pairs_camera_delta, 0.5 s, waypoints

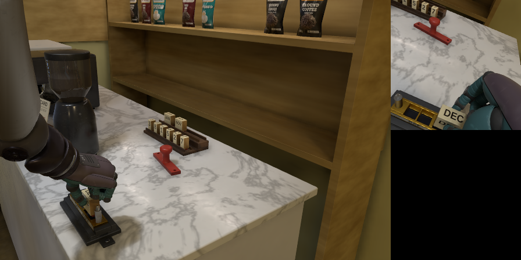R -206 135 640, -21 79 58, 80 -20 57, 7, tips 15 31 124, 15 62 125, 7 44 67, -9 41 60, -21 41 54. Base. Camera 414, 2 -94 -34

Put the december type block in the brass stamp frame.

position x=+0 y=+13 z=+5 rotation rx=+0.3 ry=+0.0 rz=+0.2 grip=-7 thumb thumb_x=+0 thumb_y=+7 thumb_z=-2 index index_x=+0 index_y=-6 index_z=-1 middle middle_x=+0 middle_y=+0 middle_z=+0 ring ring_x=+0 ring_y=+0 ring_z=+0 little little_x=+0 little_y=+0 little_z=+0 | base forward=+0 left=+0 turn_left=+0.0
